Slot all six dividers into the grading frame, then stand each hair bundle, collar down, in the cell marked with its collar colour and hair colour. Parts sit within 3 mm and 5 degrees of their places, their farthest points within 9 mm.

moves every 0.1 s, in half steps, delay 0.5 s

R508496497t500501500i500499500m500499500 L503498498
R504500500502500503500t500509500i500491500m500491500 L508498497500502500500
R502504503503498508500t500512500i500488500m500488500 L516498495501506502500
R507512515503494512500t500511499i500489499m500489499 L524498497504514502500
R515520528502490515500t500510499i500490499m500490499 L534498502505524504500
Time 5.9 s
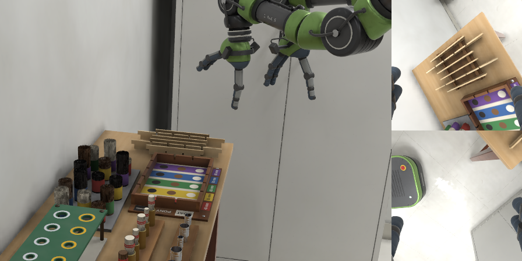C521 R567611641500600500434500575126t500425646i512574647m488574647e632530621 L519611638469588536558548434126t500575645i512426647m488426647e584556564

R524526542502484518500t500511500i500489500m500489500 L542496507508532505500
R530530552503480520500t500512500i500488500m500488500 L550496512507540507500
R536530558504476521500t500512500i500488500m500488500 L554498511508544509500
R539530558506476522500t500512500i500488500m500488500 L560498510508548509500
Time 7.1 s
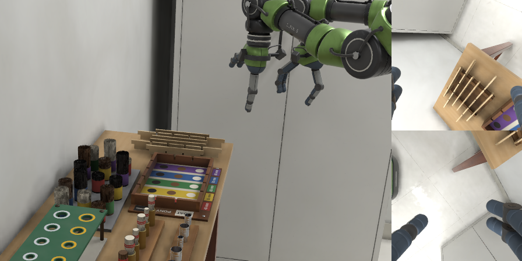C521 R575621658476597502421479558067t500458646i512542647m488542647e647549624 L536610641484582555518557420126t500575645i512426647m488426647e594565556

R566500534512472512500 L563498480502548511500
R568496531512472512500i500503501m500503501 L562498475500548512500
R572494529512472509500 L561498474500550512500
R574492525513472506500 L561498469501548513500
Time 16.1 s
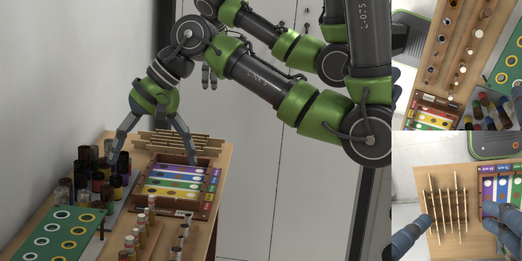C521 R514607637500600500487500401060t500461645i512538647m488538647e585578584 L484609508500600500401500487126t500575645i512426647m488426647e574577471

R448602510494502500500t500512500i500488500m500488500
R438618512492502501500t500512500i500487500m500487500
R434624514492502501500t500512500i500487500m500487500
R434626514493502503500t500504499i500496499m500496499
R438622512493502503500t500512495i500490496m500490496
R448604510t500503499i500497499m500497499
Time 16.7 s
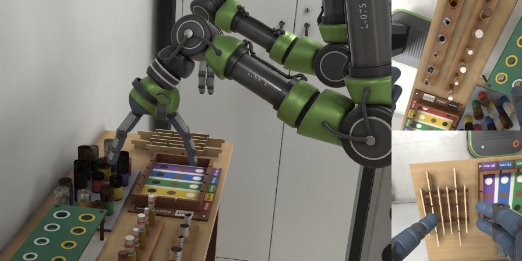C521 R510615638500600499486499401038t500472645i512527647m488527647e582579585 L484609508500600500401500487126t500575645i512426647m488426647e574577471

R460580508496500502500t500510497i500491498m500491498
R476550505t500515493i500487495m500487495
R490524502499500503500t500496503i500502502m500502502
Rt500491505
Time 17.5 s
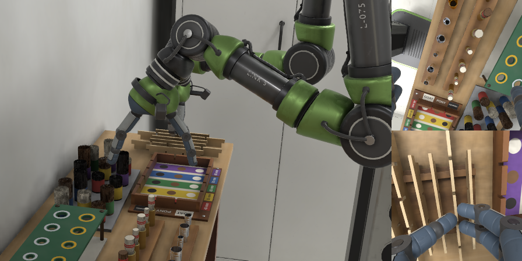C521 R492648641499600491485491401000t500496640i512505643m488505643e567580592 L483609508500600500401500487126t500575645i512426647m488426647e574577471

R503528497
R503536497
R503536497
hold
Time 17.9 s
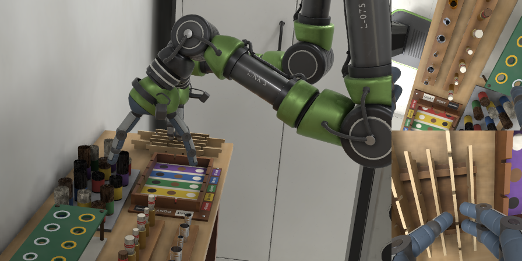C521 R492649641499600491485491402009t500486646i512512647m488512647e568580592 L484609508500600500401500487126t500575645i512426647m488426647e574577471

R502512499
hold
hold
hold
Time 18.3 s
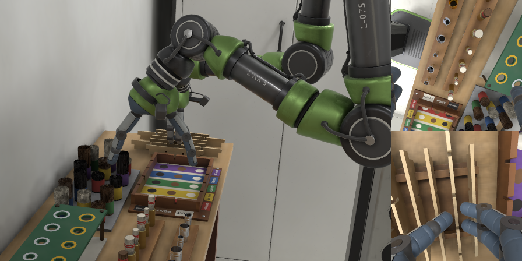C521 R492652641499600491485491402010t500486646i512513647m488513647e567580592 L483609508500600500401500487126t500575645i512426647m488426647e574577471

Rt500499500
Rt500505500i500495500m500495500
hold
Rt500505500i500494500m500494500
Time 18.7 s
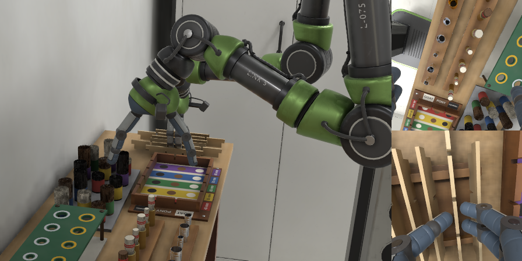C521 R492655641498600491485491402009t500486646i512513647m488513647e567580593 L483609508500600500401500487126t500575645i512426647m488426647e574577471

Rt500503500i500494500m500494500
R502488499t500508496i500494497m500494497
R502468499t500516492i500489494m500489494
R507450495500494500500t500522487i500485491m500485491
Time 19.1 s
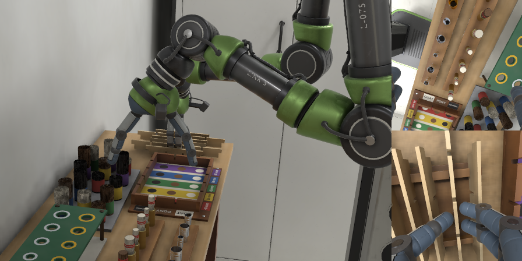C521 R492655641499600491485491402003t500490646i512510647m488510647e567580593 L483609508500600500401500487126t500575645i512426647m488426647e574577471

R516438485500486500500t500520489
R526444474499474498500i500484492m500484492
R538462465501464497500
R542480459501456497500
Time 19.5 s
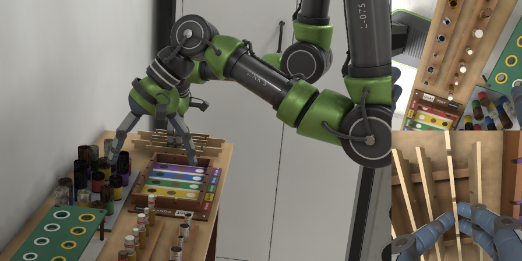C521 R492655641498600491485491402000t500491646i512508647m488508647e567580593 L483609508500600500401500487126t500575645i512426647m488426647e574577471

R540494456501452497500
R533498454499450498500
R522500452499450498500
R512500450499452498500
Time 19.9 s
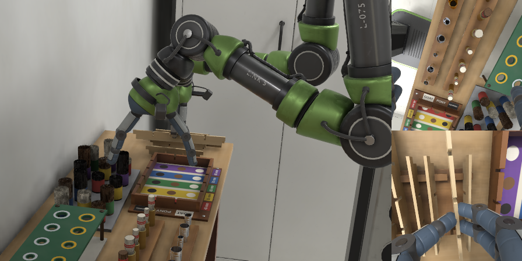C521 R494646639500600491494491401000t500493644i512508646m488508646e571580591 L483609508500600500401500487126t500575645i512426647m488426647e574577471

R505502448499452498500
R496500448501452497500
R491500445499450498500
R486500445499450498500
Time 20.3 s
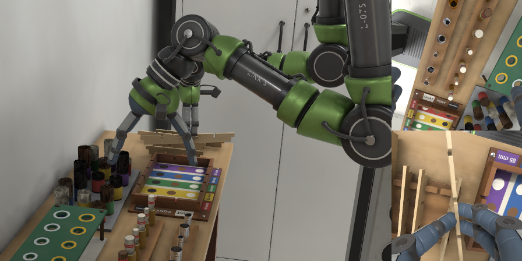C521 R501645632504600492520492402000t500493644i512508646m488508646e581579587 L484609508500600500401500487126t500575645i512426647m488426647e574577471

R484502444499452498500
R479502444499452498500
R475500443499452498500
R472500442499452498500
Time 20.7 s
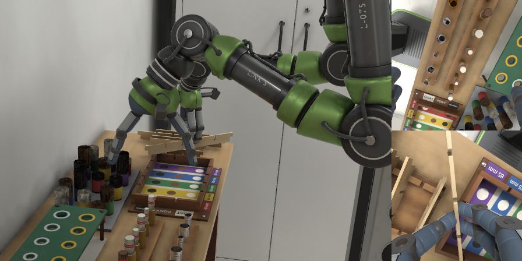C521 R501645622507600494549491413000t500493644i512508646m488508646e588578587 L484609508500600500401500487126t500575645i512426647m488426647e574577471

R472500442499452498500
R474500441499452498500
R474500441499450498500
R472500442499450498500
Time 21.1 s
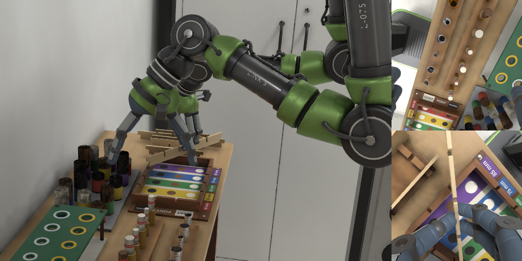C521 R497645613510599497570490430000t500493644i512508646m488508646e589578590 L484609508500600500401500487126t500575645i512426647m488426647e574577471

R472500442499450498500
R474500446499454498500
R478502451499460498500
R482506462500470500500
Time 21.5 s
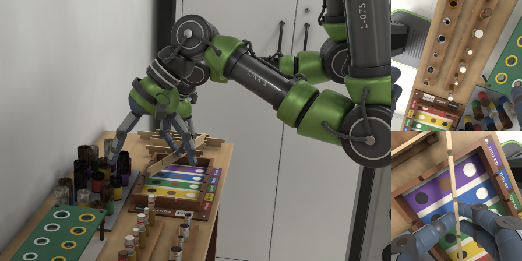C521 R494645605512599499585489448000t500493644i512508646m488508646e588578592 L484609508500600500401500487126t500575645i512426647m488426647e574577471

R490512476500480500500
R497514488
hold
R502506499498500501500
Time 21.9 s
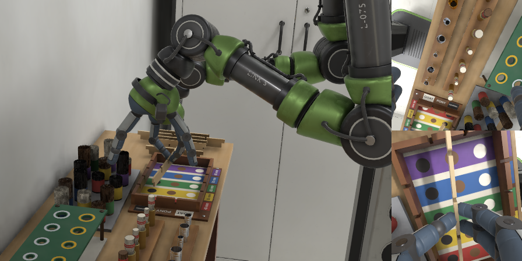C521 R489645596513599503596488473000t500493644i512508646m488508646e585579594 L484609508500600500401500487126t500575645i512426647m488426647e574577471

hold
hold
hold
R502510499
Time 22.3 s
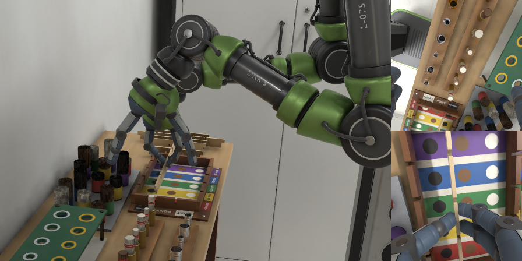C521 R487647592513599505598488484000t500493644i512508646m488508646e582579595 L483609508500600500401500487126t500575645i512426647m488426647e574577471

R501518497
R500520496
R500514494
R500508496496500502500
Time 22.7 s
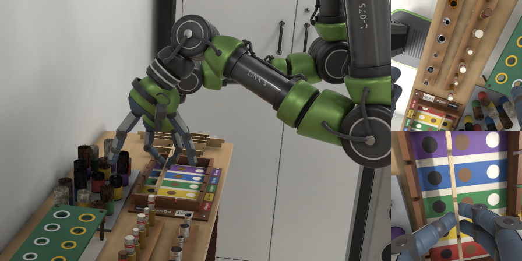C521 R487648592513599504598488484000t500493644i512508646m488508646e582579595 L484609508500600500401500487126t500575645i512426647m488426647e574577471

R501508497494500502500
R502508499493500503500
R502510499492500501500
R503512501
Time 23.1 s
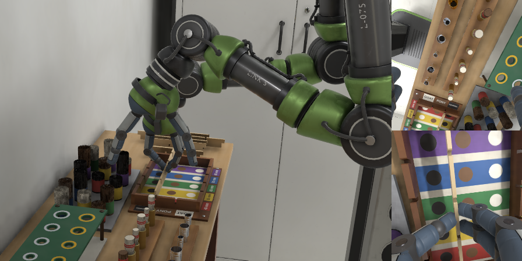C521 R487650592513599504598488484000t500493644i512508646m488508646e582579595 L484609508500600500401500487126t500575645i512426647m488426647e574577471

R501514502494500502500
R501516502496500502500
R501516502t500518491i500483492m500483492
R503518501
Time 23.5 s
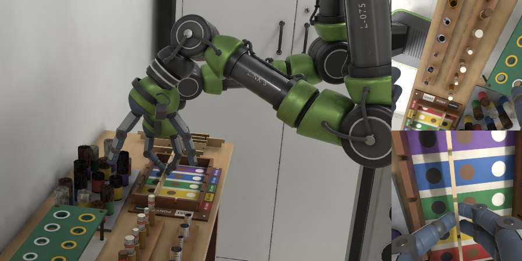C521 R487652591512599501598488485000t500493644i512508646m488508646e582579594 L484609508500600500401500487126t500575645i512426647m488426647e574577471

R502516499
R502512499
hold
hold
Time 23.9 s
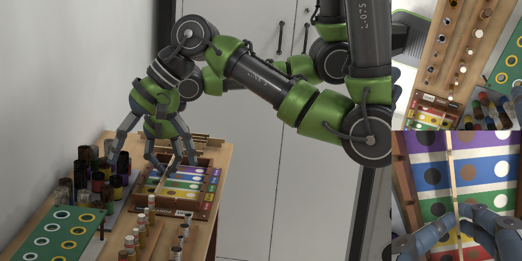C521 R487654592511599498598488485000t500493644i512508646m488508646e582579594 L484609508500600500401500487126t500575645i512426647m488426647e574577471

hold
Rt500509496i500491496m500491496
Rt500500501i500499500m500499500
R502500499t500498500i500501500m500501500
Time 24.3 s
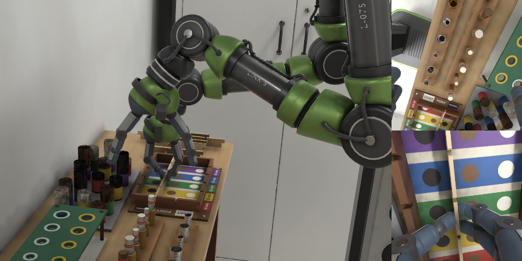C521 R487656592511599498598488485000t500492645i512508646m488508646e582579594 L484609508500600500401500487126t500575645i512426647m488426647e574577471

Rt500497500i500503500m500503500
R500496500t500497499i500503500m500503500
R501494502
R503482507500504500500i500502500m500502500
R504474516500512500500
R508474536500524500500t500499501m500501500
R512482556500536500500i500501500
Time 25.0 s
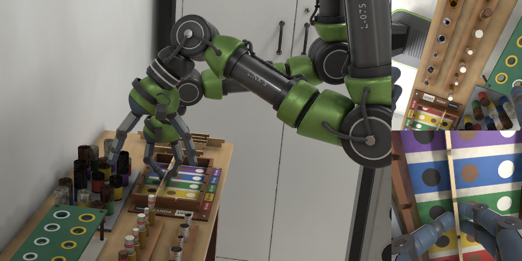C521 R487656592511599498598488485003t500490645i512509647m488509647e582579594 L484609508500600500401500487126t500575645i512426647m488426647e574577471

R515490569501546502500t500499501
R517494575503550501500t500499500
R516494578503552501500
R514494578503552501500
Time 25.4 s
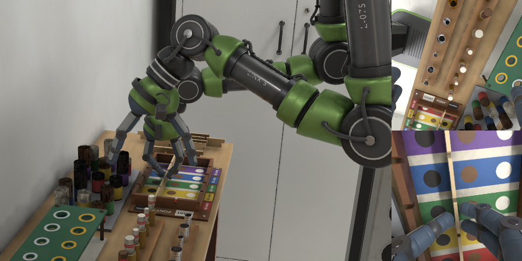C521 R487653593511599498598488482008t500488645i512512647m488512647e583579593 L483609508500600500401500487126t500575645i512426647m488426647e574577471

R514494578502552499500
R516494578502552499500
R516494576502552499500
R516494576503552501500
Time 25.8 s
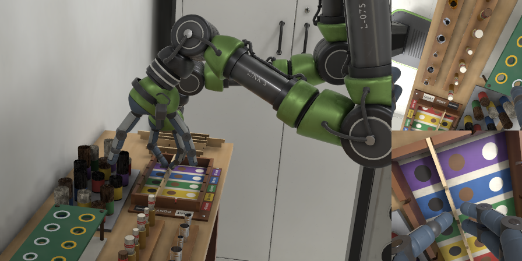C521 R489652602510599495592489462009t500486646i512513647m488512647e584579592 L484609508500600500401500487126t500575645i512426647m488426647e574577471

R514494576503552501500
R512494577503552501500
R510494578502552499500
R510496578502552499500
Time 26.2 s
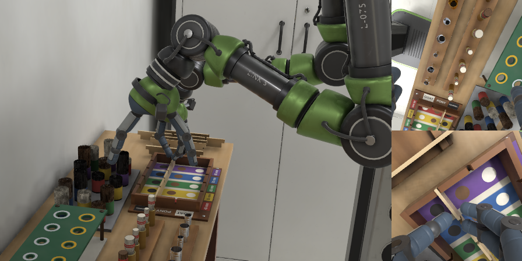C521 R491651615508599493577489437010t500486645i512513647m488512647e583579589 L484609508500600500401500487126t500575645i512426647m488426647e574577471

R510496578502552499500
R508494579503550501500
R507494577503550501500
R506494578503552501500
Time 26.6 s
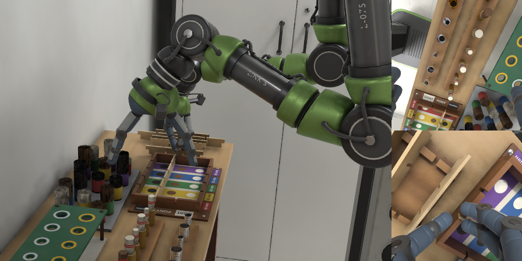C521 R493650629505599491552490415010t500486645i512513647m488512647e578580588 L484609508500600500401500487126t500575645i512426647m488426647e574577471

R505494576502552499500
R504494574502550499500
R502494564502542499500
R501496551502532499500
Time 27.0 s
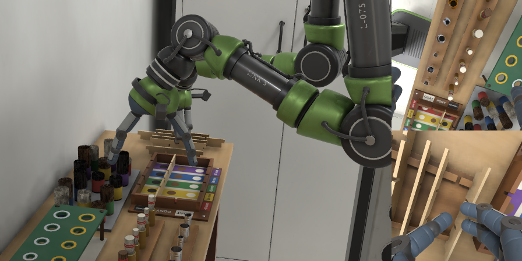C521 R494649642502600490525490404010t500486645i512513647m488512647e572580590 L483609508500600500401500487126t500575645i512426647m488426647e574577471

R502496532502520499500
hold
hold
hold
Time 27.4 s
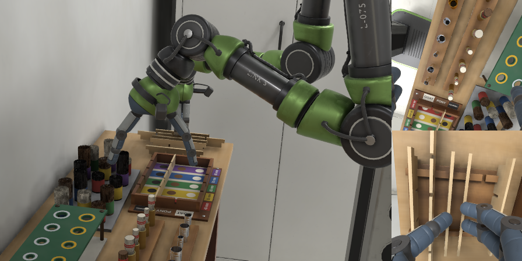C521 R495649653500600491500491400010t500486645i512513647m488512647e566580593 L484609508500600500401500487126t500575645i512426647m488426647e574577471

hold
hold
R502514499
R502530499
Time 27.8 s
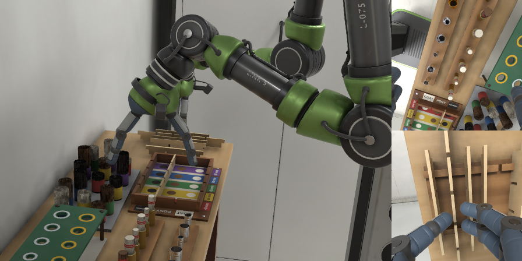C521 R495648659499600492485491401010t500486645i512513647m488512647e562580596 L483609508500600500401500487126t500575645i512426647m488426647e574577471

R502540499
R502538499
R504526498
hold
hold
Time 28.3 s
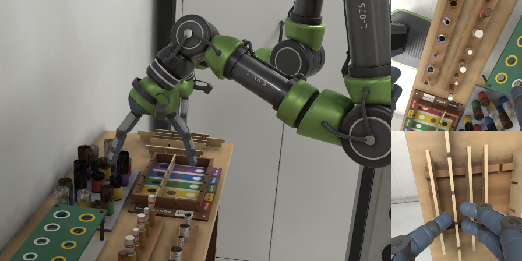C521 R495649659499600492485492401010t500486645i512513647m488512647e562580596 L483609508500600500401500487126t500575645i512426647m488426647e574577471

hold
hold
hold
Rt500503500i500496500m500496500
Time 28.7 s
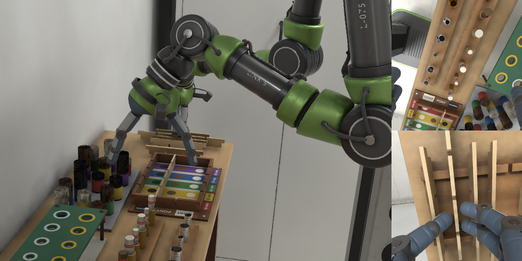C521 R495655660499600492485492401010t500486645i512513647m488512647e561580597 L483609508500600500401500487126t500575645i512426647m488426647e574577471

Rt500504500i500495500m500495500
Rt500504500i500495500m500495500
Rt500504500i500495500m500495500
Rt500503499i500497499m500497499
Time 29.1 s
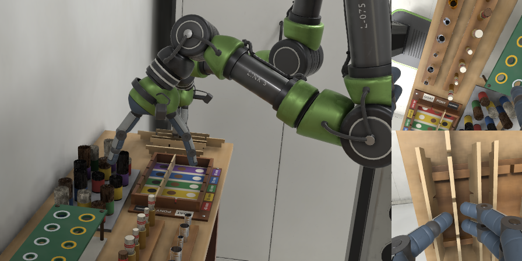C521 R495655659499600492485492401010t500486645i512513647m488512647e561580597 L483609508500600500401500487126t500575645i512426647m488426647e574577471

Rt500510495i500492496m500492496
Rt500517490i500487493m500486493
Rt500519489i500485492m500485492
R500494500m500484492
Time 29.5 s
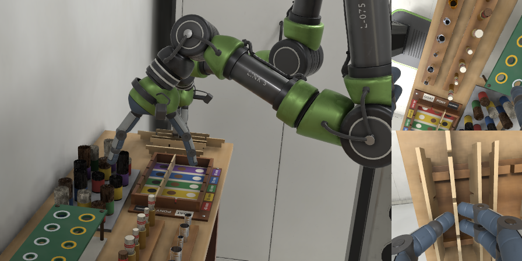C521 R495656659499600492485492401003t500489645i512509647m488509647e561580597 L483609508500600500401500487126t500575645i512426647m488426647e574577471

R502478499t500518491i500485493
R503458497500498500500
R516446485500488500500
R530448473500476500500
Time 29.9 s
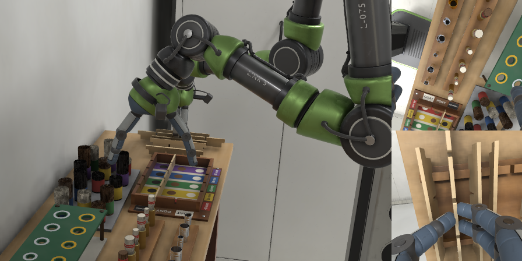C521 R495655659499600492485492401000t500491644i512507646m488507646e561580597 L483609508500600500401500487126t500575645i512426647m488426647e574577471

R546462458499464498500
R553478449501456497500
R547488440501452497500
R538494435501452497500
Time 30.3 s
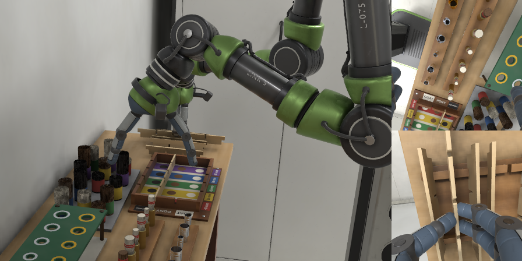C521 R495653659499600492485492401000t500492644i512507646m488507646e562580596 L483609508500600500401500487126t500575645i512426647m488426647e574577471

R525496429499452498500
R516498427499450498500
R506498424499450498500
R501496422499450498500
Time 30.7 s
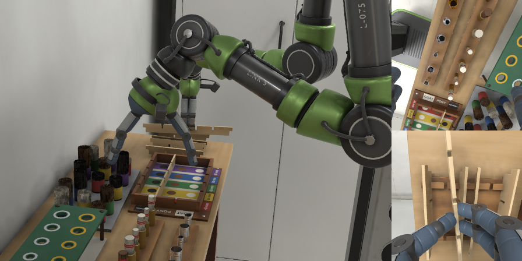C521 R502646653502600492505492400000t500492644i512507646m488507646e573580588 L484609508500600500401500487126t500575645i512426647m488426647e574577471

R496496420499450498500
R493496419499450498500
R490498418499450498500
R488498416499450498500
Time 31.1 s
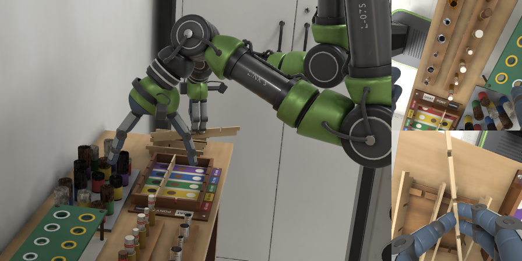C521 R506645643505600493529492405000t500492644i512507646m488507646e580579584 L484609508500600500401500487126t500575645i512426647m488426647e574577471

R488498416499450498500
R488498416499452498500
R488496416499452498500
R488496416499452498500
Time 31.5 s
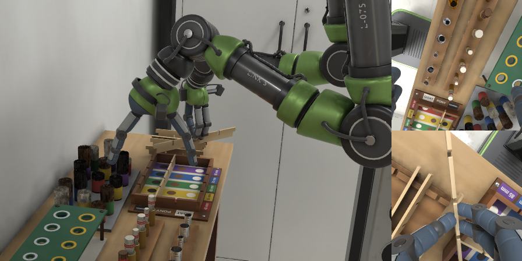C521 R505645630508600495554491416000t500492644i512507646m488507646e588577583 L484609508500600500401500487126t500575645i512426647m488426647e574577471

R488496416499450498500
R489498418499450498500
R489498418498450496500
R489498420498452496500
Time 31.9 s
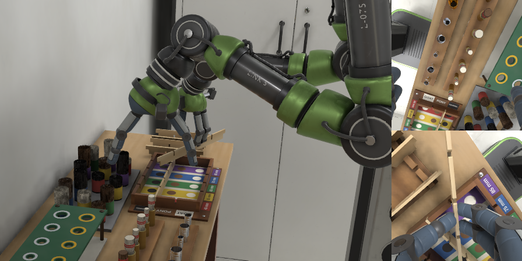C521 R503645615511599498577491437000t500492644i512507646m488507646e594576588 L484609508500600500401500487126t500575645i512426647m488426647e574577471

R490504433499460498500
R494512448497470499500
R498520468497482499500
R500522485
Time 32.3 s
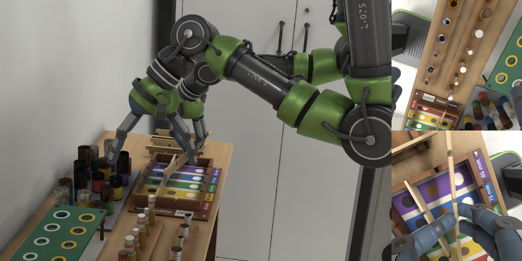C521 R501644604512599502590490458000t500492644i512507646m488507646e596576592 L484609508500600500401500487126t500575645i512426647m488426647e574577471

hold
hold
R500502500
hold
